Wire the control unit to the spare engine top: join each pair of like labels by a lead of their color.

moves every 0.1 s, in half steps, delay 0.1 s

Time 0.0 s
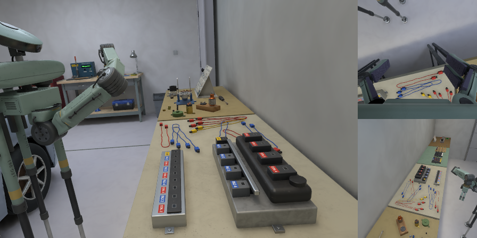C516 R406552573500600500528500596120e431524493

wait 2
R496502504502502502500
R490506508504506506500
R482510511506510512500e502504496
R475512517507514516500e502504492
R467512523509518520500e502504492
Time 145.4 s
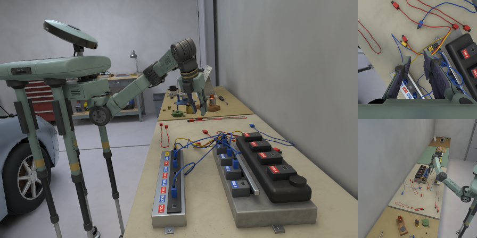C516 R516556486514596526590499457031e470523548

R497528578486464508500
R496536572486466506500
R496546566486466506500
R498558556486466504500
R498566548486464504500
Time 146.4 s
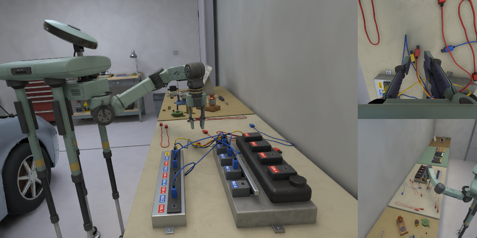C516 R515586510500600503598500519031e469535585

R500534500494486500500e501524518
R502518498496494500500
R500506498
hold
hold
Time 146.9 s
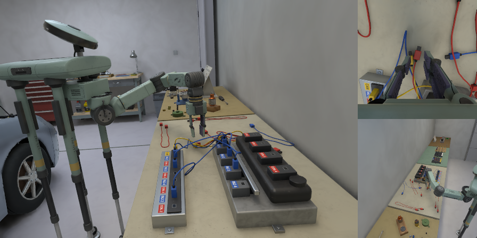C516 R515591510500600500597500526031e469539587

R502502500500502500497
R502512508500514500500
R504524514500526500500
R505532520500532500500
R505534518500530500500
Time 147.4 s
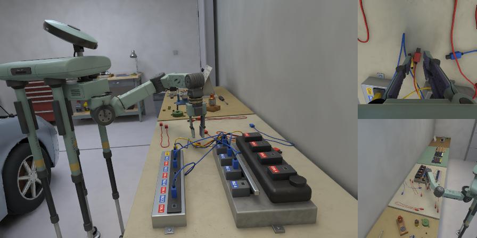C516 R516595512500600500599500511028e469542589

R502536512500518500500
R500536504
R500528500
R502518498
R506508494
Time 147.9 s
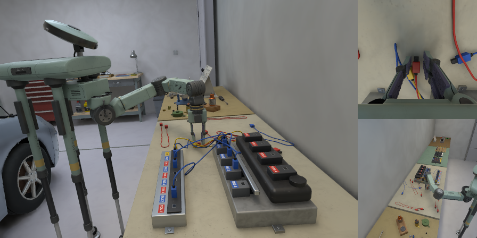C516 R516602513500600500600500503028e470546591

R508504490
R506502488
R502500490
hold
R500500498
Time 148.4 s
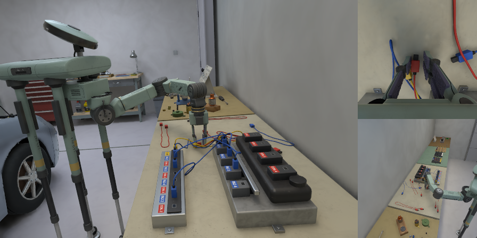C516 R517603511500600500600500503028e471546589

hold
hold
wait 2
R500500500500500500472
hold
hold
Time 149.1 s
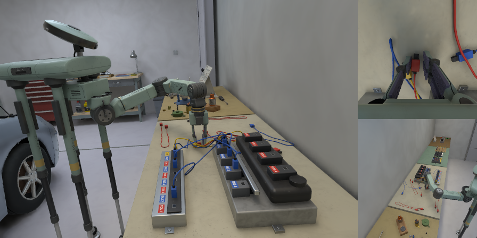C516 R517603511500600500600500503019e471546589

hold
hold
hold
hold
hold
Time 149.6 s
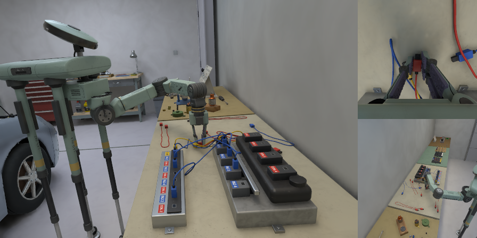C516 R517603511500600500600500503018e471546589

R500494500
R500482500
R496464504500496500500
R484444507500494500500
R465438517500492500500
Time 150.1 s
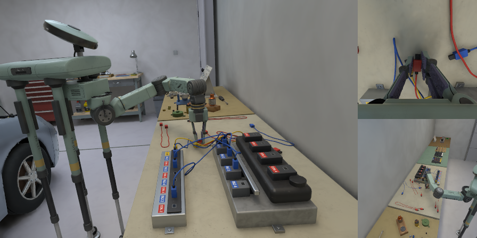C516 R515594512500600500600500506018e470542589

R445448528502492500500
R429470536502492502500e464482549
R421490537500492502500e460494557
R419508539500492502500e458500559
R421526539500492502500
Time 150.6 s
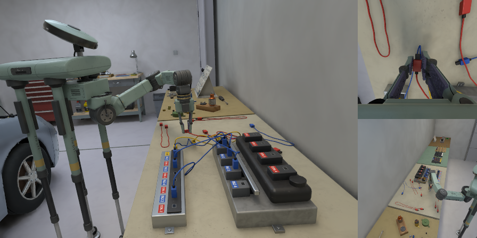C516 R498590520501600500599499513018e460537602

R435542532500492502500e462502547
R457556523500492502500e465478527
R478556511500492502500e470458505
R492542504e480460495
R496524502500498500500e488474494
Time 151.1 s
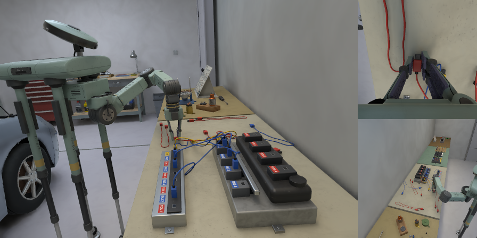C516 R488602525500600500598500519018e452532608

hold
R500502500
hold
hold
hold
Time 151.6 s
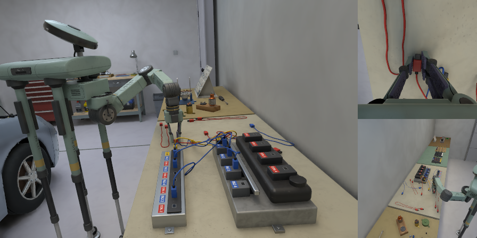C516 R488603525500600500598500520018e451530607

hold
hold
hold
hold
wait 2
R500500500500500500513
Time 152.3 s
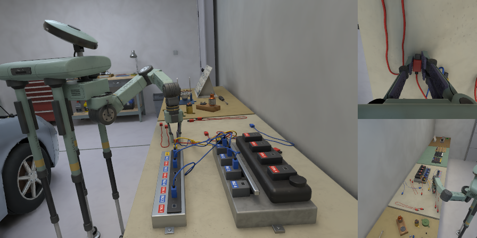C516 R488603525500600500598500520018e451530607

hold
hold
hold
hold
R500498500
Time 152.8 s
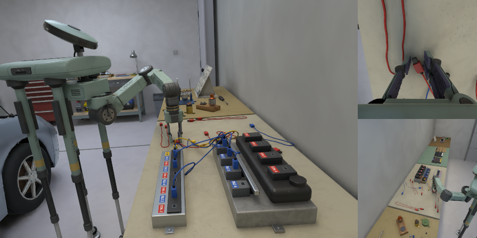C516 R488603525500600500598500520031e451530607

R500496500500504500500e502508504
R500494500500512500500e510526508
R500494500500524500500e514538510
R500492500500534500500
R500492500500538500500
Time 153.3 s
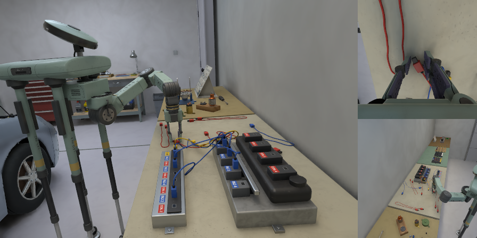C516 R488602526500600500600500508031e453536609

R500492500500538500500
R500492500500540500500
R500492500500540500500
R500492498498540500500
R500492500500540502500
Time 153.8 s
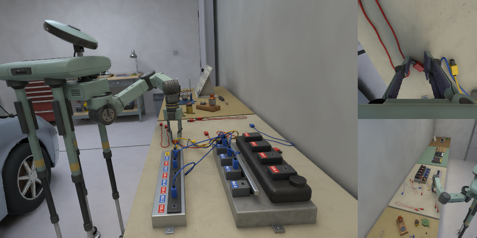C516 R488599526500600500596500473031e454539609

R500492500500540502500
R500492498500538500500e508518502
R500492500500538500500
R500492500500540500500
R500492500500540500500
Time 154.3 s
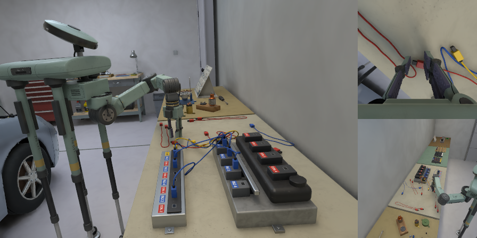C516 R488597526499600500580500440031e456543610

R500492498498540500500
R502492498498540502500e500498500
R502492500500540502500
R500492500500538500500
R500492498500538500500
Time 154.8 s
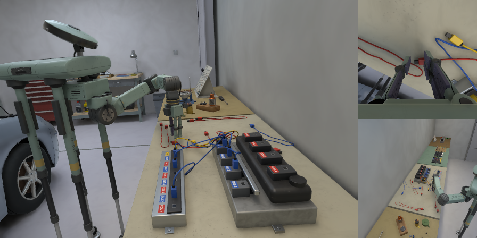C516 R488595525498600499554500416031e456544610

R500492498500540502500
R500492498500540502500
R500492498500540502500
R500492498500540502500
R500492498500540502500
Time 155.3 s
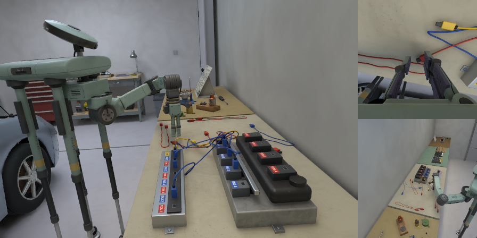C516 R488593525497600500517500401031e458546608

R502492498498538502500
R502492498500538502500e504498494
R500492498500538502500e504494492
R500492496500540502500e502488492
R500492496500540502500e498476492
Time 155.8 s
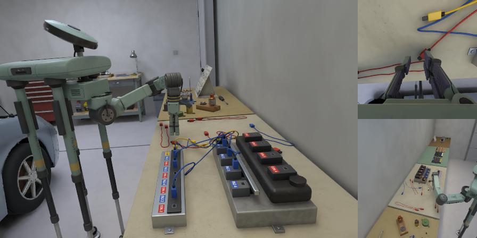C516 R488591524495600501482500402031e460546607

R500492496502540502500e500478490
R500492496502540502500
R500494494500538502500
R502494494500538502500
R502494494502540502500e502480486
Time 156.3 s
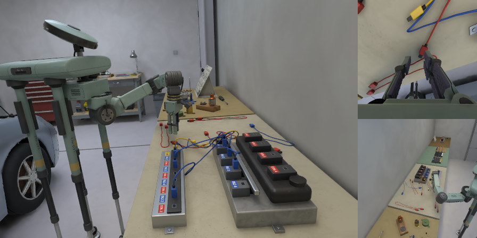C516 R488589523494600503448500414031e461545604

R500494494504540502500e501472484
R500494494504540504500
R502496492502538504500
R502500492502538504500
R500504492504538502500
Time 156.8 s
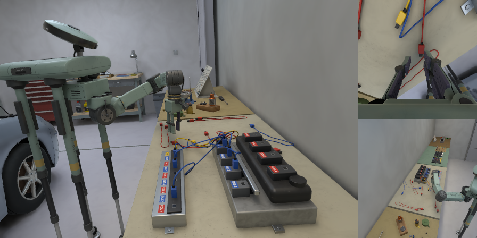C516 R489588521493599508424500436031e464543600

R500506494506538502500e509492482
R500508496506540502500e501472482
R500508498508538504500e501476484
R498508498510538504500
R500508496512536504500
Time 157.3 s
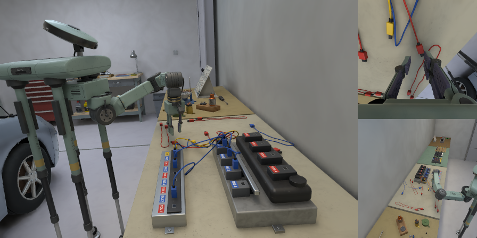C516 R488590520494598517405500469031e465539595

R500506496514532502500
R500506498512526502500
R498504500508516500500
R500502500506506500500
hold
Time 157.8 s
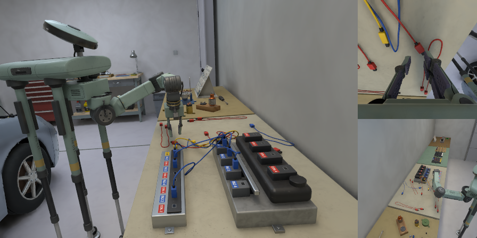C516 R488591519497596527401500488031e468539590

R500502500500500500500
R500502500
R500500500
hold
R500500498
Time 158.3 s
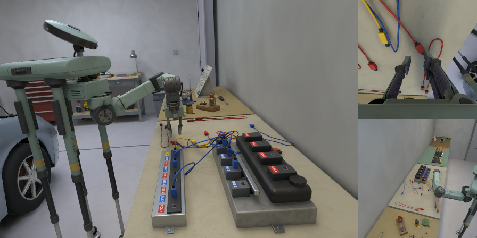C516 R488591519497596527401500488031e468539590

R500500496500496500500
R500502496500488500500
R500502494500478500500
R502502494500470500500
R502502494500466500500
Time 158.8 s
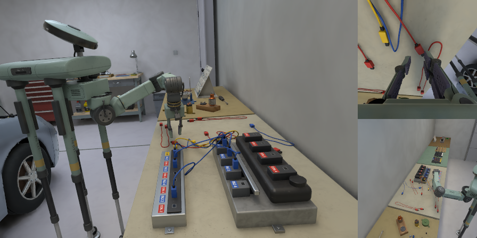C516 R489591518492596526404500471031e468538589

R502502494500464500500
R502502492500464500500
R502502492500464500500
R500502494500466500500
R500500496500468500500
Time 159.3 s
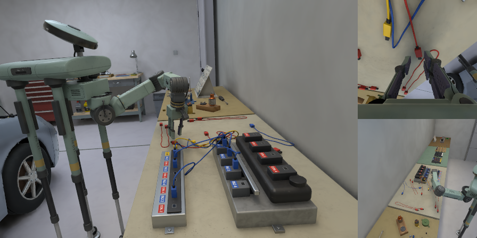C516 R489592516484596522418500442031e468537588

R502500496500472500500
R502502498500482500500
R500502498500492500500
hold
R500500500
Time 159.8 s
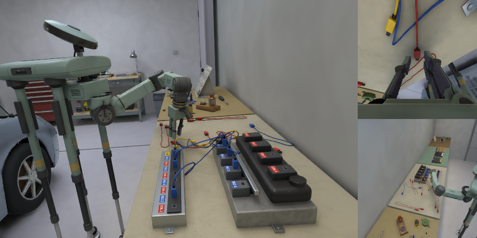C516 R489592516482596521425500434031e468536588

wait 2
R500518502500498500500
R502538502
R502544502
R500538500
R498526500
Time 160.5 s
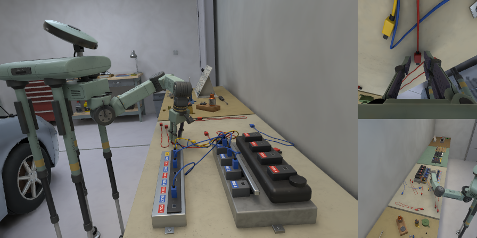C516 R489600516482596521426500433031e469540588

R500516500
hold
R500502500
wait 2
R500500500500500500469
hold
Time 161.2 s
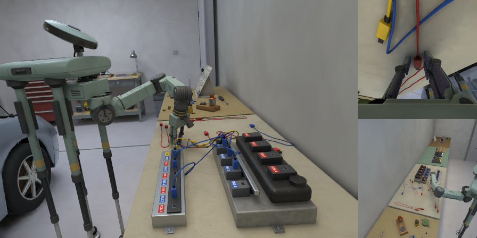C516 R489602516482596520426500433031e470541589

hold
hold
hold
hold
hold
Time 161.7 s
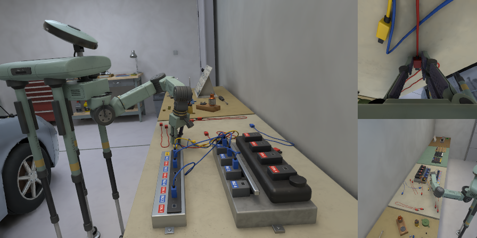C516 R489602516482596520426500433018e470541589

hold
R500494500
R500484500
R500462500498496500500
R500438500496490498500
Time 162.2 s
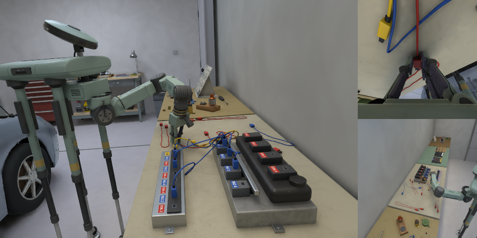C516 R489598516482596520426500432018e469539589

R500418498494482494500
R500410496490474488500
R500408490487470484500
R501408482485470481500e475472515
R501414472485470479500e490486506
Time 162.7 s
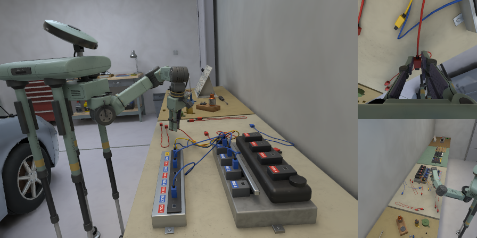C516 R490578515489599509441500419018e462529592

R503420462485472477500e492482496
R504424452487474474500e501486484
R504430442487476470500e505486474
R504440432487476470500e515492462
R506448426487478468500e524496451
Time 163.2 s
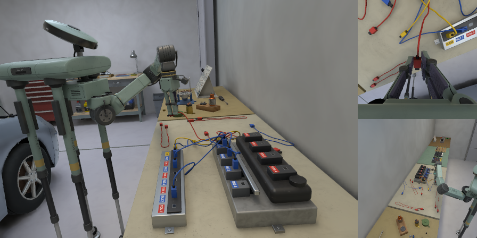C516 R490556501514599495464500407018e462525587

R507456418487480466500e524494443
R507464416489482466500e520490437
R507470416491482466500e516486433
R507474414491484464500e517490425
R505482410491486462500e515492418
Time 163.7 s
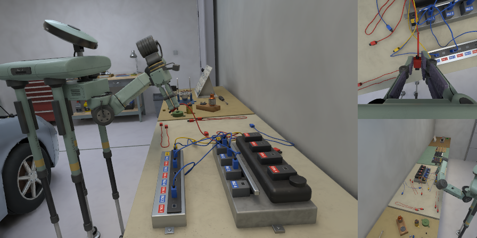C516 R492547479544589491480500402018e468523570

R505492408493486462500e515498412
R501508408493488462500e513502410
R497528412495488460500e507504412
R492552428495490460500e513522418
R486572443497490460500e512528426
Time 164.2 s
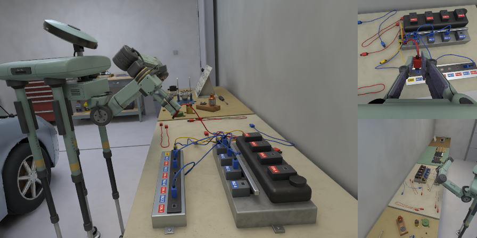C516 R492549459571571494491500400018e471524547

R483588461497492462500e508526434
R481596475499492460500
R480592487499492462500
R480584495499494466500
R484564497499496474500
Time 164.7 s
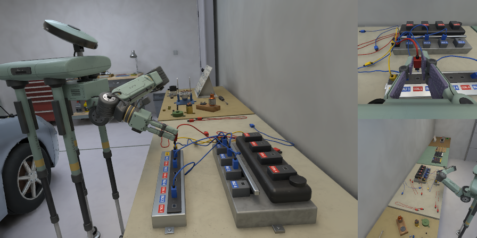C516 R487573451592539499499500400018e471530530

R490544500501496484500e493508464
R496522500500498494500e491494480
hold
R500502502500500500500
hold
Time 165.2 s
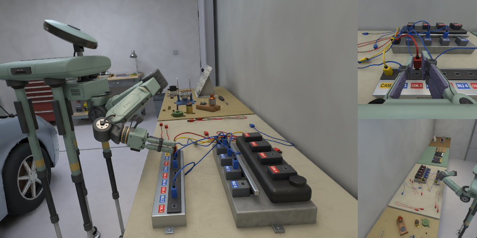C516 R486580451595532501501499400018e470530525

hold
R500510500500500498500
R500520500500498494500
R500526500
R500522498
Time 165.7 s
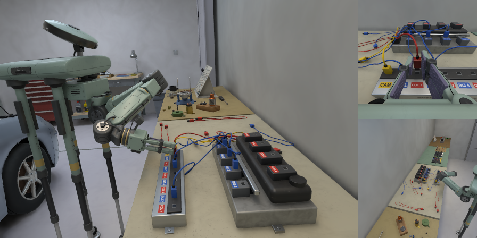C516 R486583451596529502502499400018e470532522

R500516500
R500514500
R500516500
R502520500502500502500
R506524502502500504500
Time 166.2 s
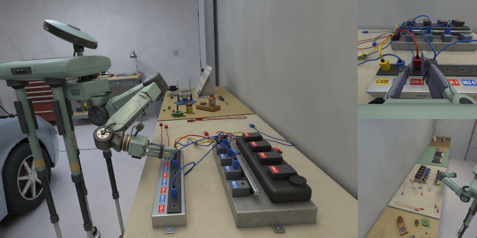C516 R486587451596529502502500400018e471535521

R508534504502500506500
R512536504504500506500
R514542506506500508500
R514536506
R514534504
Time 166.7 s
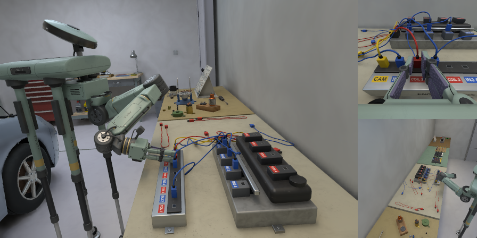C516 R486589451596529501501499400018e472536521

R510524502504498508500
R506514500504498506500
R502506500502500504500
R502500500502500502500
R500498500
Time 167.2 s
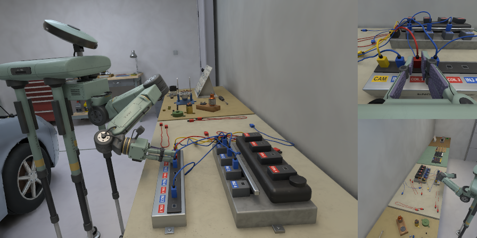C516 R486589451596529501502499400018e471536521

hold
hold
hold
R500498500500500498513
hold
R500500500
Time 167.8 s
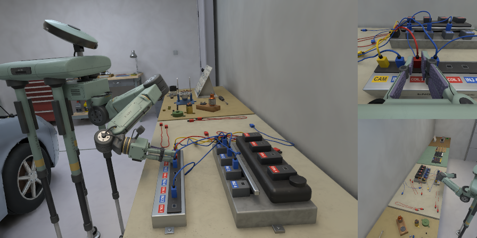C516 R486589451596529501502499400020e471536521

hold
R498502500
R490498500e494492496
R480492499500502502500e490484496
R462478501500506508500
